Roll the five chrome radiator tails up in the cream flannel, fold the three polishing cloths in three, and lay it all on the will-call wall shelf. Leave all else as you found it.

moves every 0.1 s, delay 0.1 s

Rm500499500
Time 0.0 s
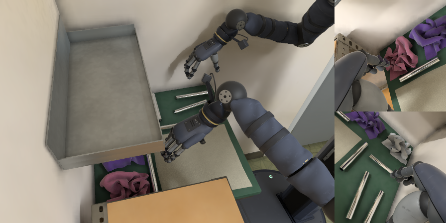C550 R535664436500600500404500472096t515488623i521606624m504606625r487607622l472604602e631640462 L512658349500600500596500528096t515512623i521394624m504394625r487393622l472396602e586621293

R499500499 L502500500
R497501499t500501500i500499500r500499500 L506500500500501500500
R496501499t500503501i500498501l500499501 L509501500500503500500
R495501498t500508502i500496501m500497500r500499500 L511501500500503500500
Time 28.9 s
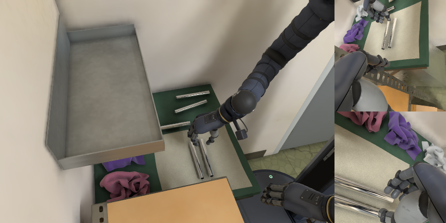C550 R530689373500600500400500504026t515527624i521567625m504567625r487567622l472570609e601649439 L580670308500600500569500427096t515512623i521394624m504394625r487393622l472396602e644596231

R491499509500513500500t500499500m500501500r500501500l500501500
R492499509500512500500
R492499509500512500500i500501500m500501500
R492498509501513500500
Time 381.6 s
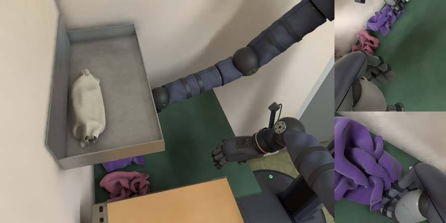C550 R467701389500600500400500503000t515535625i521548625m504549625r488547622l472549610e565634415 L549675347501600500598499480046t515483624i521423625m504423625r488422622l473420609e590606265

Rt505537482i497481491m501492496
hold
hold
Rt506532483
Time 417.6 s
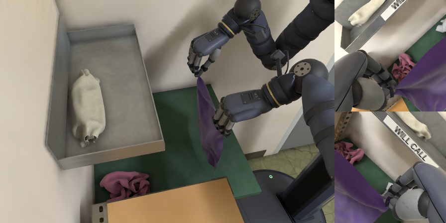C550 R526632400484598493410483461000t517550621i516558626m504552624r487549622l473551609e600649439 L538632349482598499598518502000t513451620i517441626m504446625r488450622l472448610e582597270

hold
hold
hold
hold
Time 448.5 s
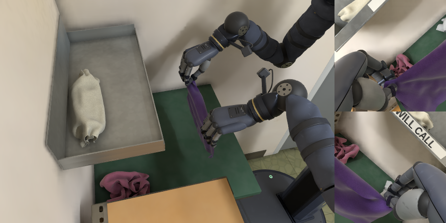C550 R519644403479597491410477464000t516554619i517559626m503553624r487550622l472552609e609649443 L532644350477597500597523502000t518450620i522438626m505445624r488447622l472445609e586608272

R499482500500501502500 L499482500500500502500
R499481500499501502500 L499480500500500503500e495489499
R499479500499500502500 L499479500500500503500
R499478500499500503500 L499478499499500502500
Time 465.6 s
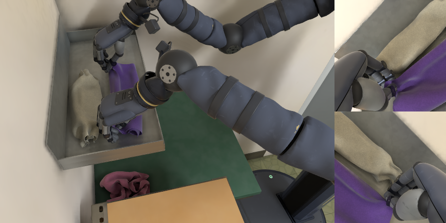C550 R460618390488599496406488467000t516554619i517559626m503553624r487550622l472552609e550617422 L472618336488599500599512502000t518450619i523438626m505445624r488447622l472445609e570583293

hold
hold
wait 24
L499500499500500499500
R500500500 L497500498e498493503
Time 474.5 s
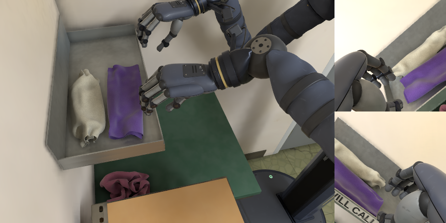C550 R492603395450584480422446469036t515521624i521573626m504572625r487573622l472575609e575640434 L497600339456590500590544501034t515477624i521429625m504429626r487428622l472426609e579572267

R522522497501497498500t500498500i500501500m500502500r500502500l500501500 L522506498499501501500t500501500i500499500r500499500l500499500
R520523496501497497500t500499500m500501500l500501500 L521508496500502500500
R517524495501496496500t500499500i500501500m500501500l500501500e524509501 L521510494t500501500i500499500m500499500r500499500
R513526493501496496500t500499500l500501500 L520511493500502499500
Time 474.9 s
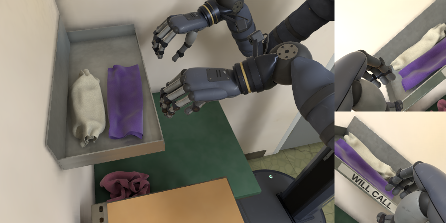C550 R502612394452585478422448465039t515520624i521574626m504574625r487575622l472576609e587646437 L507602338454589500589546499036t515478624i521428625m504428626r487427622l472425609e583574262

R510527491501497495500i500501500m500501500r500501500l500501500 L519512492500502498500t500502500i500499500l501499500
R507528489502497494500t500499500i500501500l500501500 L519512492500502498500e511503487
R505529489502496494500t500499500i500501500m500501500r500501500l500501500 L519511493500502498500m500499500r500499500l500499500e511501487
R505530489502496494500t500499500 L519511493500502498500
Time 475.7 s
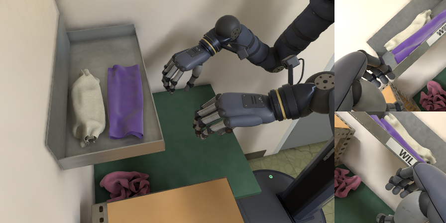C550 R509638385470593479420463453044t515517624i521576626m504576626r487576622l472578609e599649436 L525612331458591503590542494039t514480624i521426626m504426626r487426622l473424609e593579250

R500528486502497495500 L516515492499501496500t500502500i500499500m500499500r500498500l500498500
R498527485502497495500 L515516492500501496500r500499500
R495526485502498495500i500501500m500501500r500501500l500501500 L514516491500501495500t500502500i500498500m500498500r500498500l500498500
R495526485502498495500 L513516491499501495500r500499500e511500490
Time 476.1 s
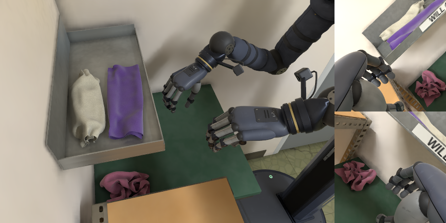C550 R510650379479596480419471449045t515517624i521576626m504577626r487577622l472579609e600650434 L533619328462593503592538492042t515481624i521425626m504425626r487424622l472422609e598582246

R495525484502498495500 L513515492499501496500
R495522486502498496500 L512513492500501496500
R496520487502498497500 L511513493500501496500t500501500i500499500r500499500l500499500
R496518488501499497500e493499496 L510512494499501496500
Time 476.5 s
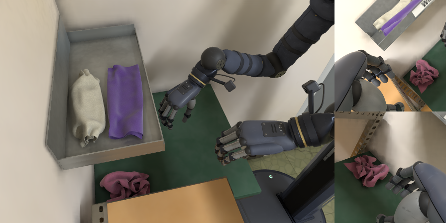C550 R508661372487598482419479445045t515517624i521577626m504578626r487578622l472580609e597650430 L538626324469595503594532490044t515483624i521424626m504423626r487423622l472421609e603583243

R497516490501499497500t500499500 L509510495500500497500
R497514492501499497500 L507508495500500497500
R497512493501499498500e493498500 L506508496t500501500m500499500r500499500l500499500
R498510494501499499500e494498502 L505506497500501498500
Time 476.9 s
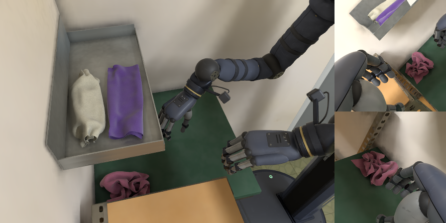C550 R506669367492598484419484444046t515516624i521577626m504578626r487578622l472580609e594650427 L543630321473596503596527489045t515483624i521423626m504423626r487422622l472420609e607584241

R499507496501500499500 L504505498
R500503497500500499500 L503502499500500499500
R500501499
L500500500
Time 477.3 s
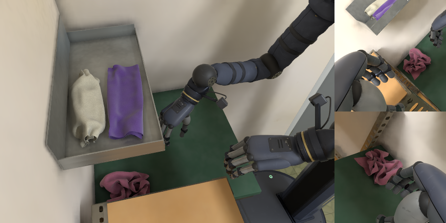C550 R506672365494599485419486443046t515516624i521577626m504578626r487578622l472580609e593649427 L544633320476597503596525488047t515484624i521423626m504422626r487422622l472420610e608585240

hold
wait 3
R499500500
hold
hold
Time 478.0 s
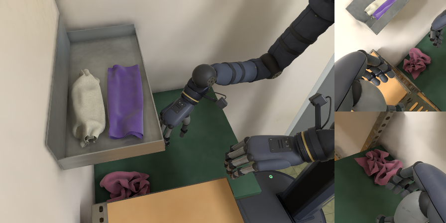C550 R505672365494599485419486443046t515516624i521577626m504578626r487578622l472580609e592649427 L544633320476597503596525489047t515484624i521423626m504422626r487422622l472420610e608585240

hold
R500501498
R498503496
R497505493e496499499
R496506491500499501500t500501500i500499500m500499500e494498500
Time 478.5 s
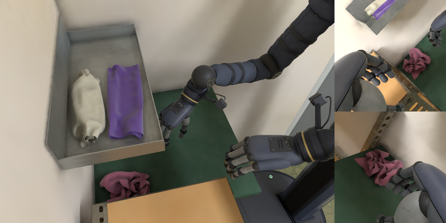C550 R505673364494599485419486443046t515516624i521577626m504578626r487578622l472580609e592649427 L544633320476597503596525489047t515484624i521423626m504422626r487422622l472420610e608585240

R495507490e494498498
R494508488t501502500r500499500l500499500e492497498
R493510486500500501500t500501500m500499500e492497496
R493511485500499501500i500499500e491497496
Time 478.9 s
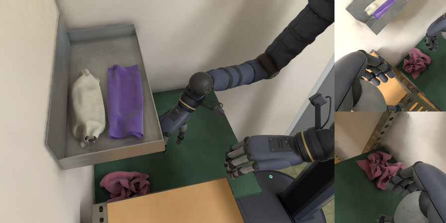C550 R503676360493599485420486442045t515517624i521576626m504577626r487578622l472580609e589648426 L544633320476597503596525489047t515484624i521423626m504422626r487422622l472420610e608585240

R493510484m500499500r500499500l500499500e491497494
R493511485500500501500t500501500i500499500r500499500e490496495
R493511485499500502500m500499500e488494498
R493511485499499502500i500499500r500498500l500498500e487494498
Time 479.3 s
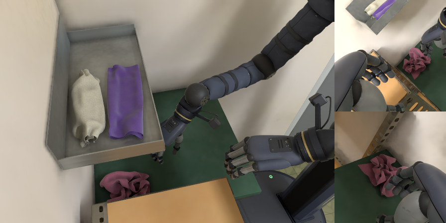C550 R499681353492599485421485441043t515518624i521576626m504576626r487576622l472578609e584646424 L544633320476597503596525489047t515484624i521423626m504422626r487422622l472420610e608585240

R492511485t500505499i500496499m500498499e488495493
R492511485t500501500i500498500m500499500e488494492
R492512486501500500500t500505500i500497500m500498500e486493493
R492513487t500499500i500501500m500501500r500499500l501499500e485492493
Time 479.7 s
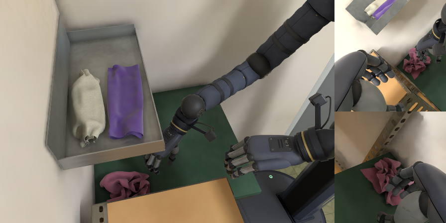C550 R496686346491598484421483441038t515521624i521573625m504574625r487575622l472577609e579644421 L544633320476597503596525489047t515484624i521423626m504422626r487422622l472420610e608584240

R492513487501500500500t500499500m500499500
R492513488501500500500t500499500i500501500m500499500r500499500l500499500
R492513487501500499500i500499500l500499500
R491512487502500499500i500499500
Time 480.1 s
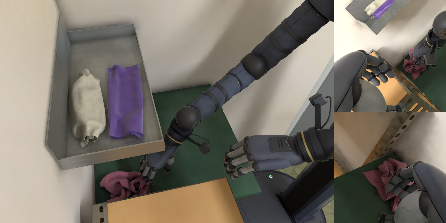C550 R492692340491599486421485440038t515520624i521573625m504573625r487574622l473576609e573641416 L544633320476597503596525489047t515484624i521423626m504422626r487422622l472420610e608585240

R490510488
R490509490502500500500
R491507492502500499500
R491504493
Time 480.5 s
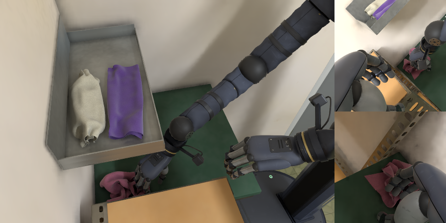C550 R487698335493599489421488440037t515521624i521573625m504573625r487573622l473575609e568635405 L544633320476597503596525489047t515484624i521423626m504422626r487422622l472420610e608585240

R493503495501501500500
R495503496
R498502498501500500500
hold
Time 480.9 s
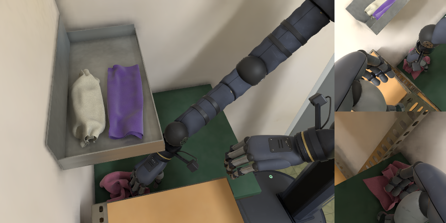C550 R485699333493599491421489440037t515521624i521572625m504573625r487573622l473575609e566633402 L544633320476597503596525489047t515484624i521423626m504422626r487422622l472420610e608585240

hold
hold
R498501499
R496501498
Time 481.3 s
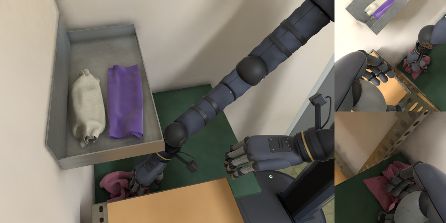C550 R485699333493599491421489440037t515521624i521572625m504573625r487573622l473575609e565633401 L544633320476597503596525489047t515484624i521423626m504422626r487422622l472420610e608585240

R496501497
R496502498500500499500
R496502498
R496501498
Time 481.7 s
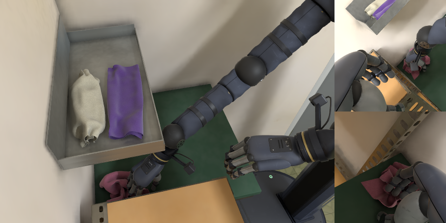C550 R483700331494599491421490440037t515521624i521572625m504573625r487573622l473575609e564630399 L544633320476597503596525489047t515484624i521423626m504422626r487422622l472420610e608585240

R498501499
hold
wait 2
R500501500
R500502500
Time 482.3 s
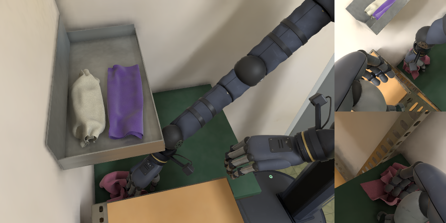C550 R482700331494599491421490440037t515521624i521572625m504573625r487573622l473575609e563629397 L544633320476597503596525489047t515484624i521423626m504422626r487422622l472420610e608585240

hold
R500502500
hold
Rr501499499
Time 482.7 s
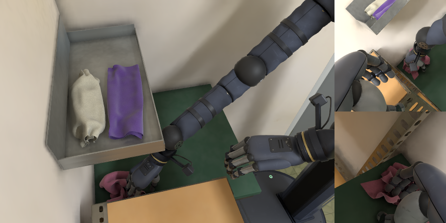C550 R482701331494599491421490440037t515521624i521572625m504573625r487573622l473575609e563628396 L544633320476597503596525489047t515484624i521423626m504422626r487422622l472420610e608585240

R500502501
hold
R500502500
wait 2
Rr500501501
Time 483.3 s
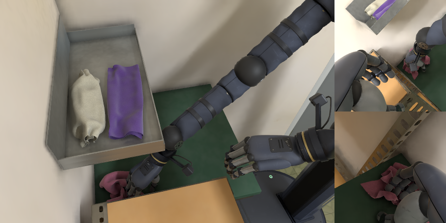C550 R482701331494599491421490440037t515521624i521573625m504573625r488572621l473575609e562628396 L544633320476597503596525489047t515484624i521423626m504422626r487422622l472420610e608585240

hold
Rr499501501
Rr499500500
hold
Rt500502500i500499500r500494500l500494500
R500502500t501510498i500495499m500497499
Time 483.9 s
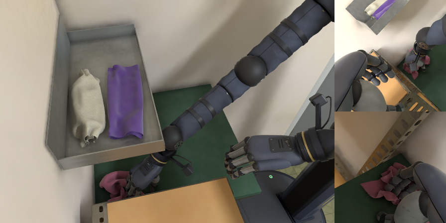C550 R482701331494599491421489440037t515521624i521573625m504573625r487573622l473575609e562628396 L544633320476597503596525489047t515484624i521423626m504422626r487422622l472420610e608585240

R499502500t500505500i500495500m500495500l500496500
hold
R500502500t500501501i500497501m500496501r500497500l500497500
R500502500t500502500i500495500m500496500
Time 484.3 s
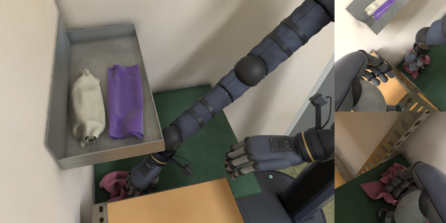C550 R481701330494599491421489440027t515526624i521569625m504568625r487568622l472570609e562628395 L544633320476597503596525489047t515484624i521423626m504422626r487422622l472420610e608585240

R499502500t500503500i500494500m500495500r500495500l500495500
Rt500504500i500494500m500496500l500497500
R499502500i500494500m500495500r500495500l500495500
Rt500503500i499494500m500496500l500497500
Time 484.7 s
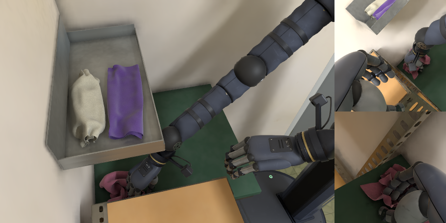C550 R481701330494599491421489440019t515530624i522564626m504563625r487563622l472565609e562627394 L544633320476597503596525489047t515484624i521423626m504422626r487422622l472420610e608585240

R500502501t500504500i499494499m500495500r500495500l500495500
R500502501m500496500l500497500
R499502501t500504500i500493499m500495500r500494499l500495500
R499502501t499504500m500494500r500493499l500495500
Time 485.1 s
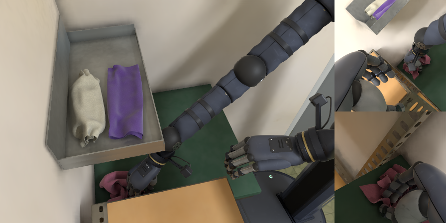C550 R480701330494599490421489440009t516534624i521559625m504558626r487558622l472560609e561626394 L544633320476597503596525489047t515484624i521423626m504422626r487422622l472420610e608585240

Rt499504500m500494500l500494500
R500503501t500505500i500494500m500494500r501495500l501494500
Rt500506500i500494500m500494500r501495500l501494500
Rt500507500i500493499m500493499r500495500
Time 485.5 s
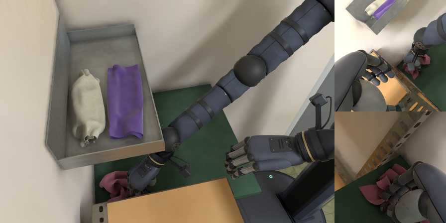C550 R480701329494599490421489440002t515536625i521555626m504553627r487551622l472553610e561625393 L545633320476597503596525489047t515484624i521423626m504422626r487422622l472420610e608585240

Ri499494498m500496498
Rt502519494i498488496m501492496
Rt504532486i498482492m501489494
Rt505540479i497477489m501486493
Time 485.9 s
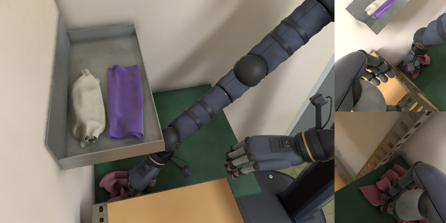C550 R480701329494599491421489440000t515537626i521553626m504551627r487547621l473549609e561625392 L545633320476597503596525489047t515484624i521423626m504422626r487422622l472420610e608585240

Ri499476489
hold
hold
hold
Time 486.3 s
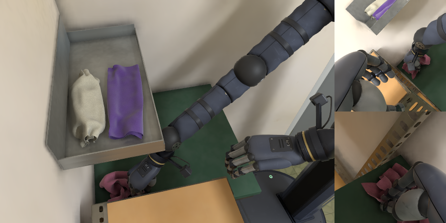C550 R480701330494599491421490440000t516539625i521551626m506550627r487547621l473549609e561625393 L545633320476597503596525489047t515484624i521423626m504422626r487422622l472420610e608585240

R502500502500500500500
R504499504500501501500
R507497506
R511495507499502501500
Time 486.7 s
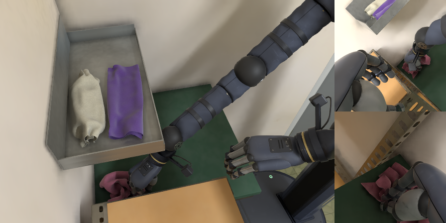C550 R481700330493599491420489441000t516539625i521551626m506550627r487547621l473549609e562628395 L544633320476597503596524489047t515484624i521423626m504422626r487422622l472420610e608585240

R513495509
R514497509500501500500
R513498509500501500500
R512498509500501500500
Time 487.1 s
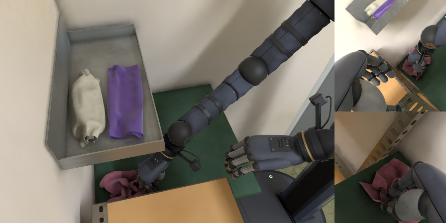C550 R487698334492599490419488442000t516539625i521551626m506550627r487547621l473549609e568635404 L544633320476597503596525489047t515484624i521423626m504422626r487422622l472420610e608585240

R513499509500501500500
R513499509500501500500
R511499507500501499500
R507499505
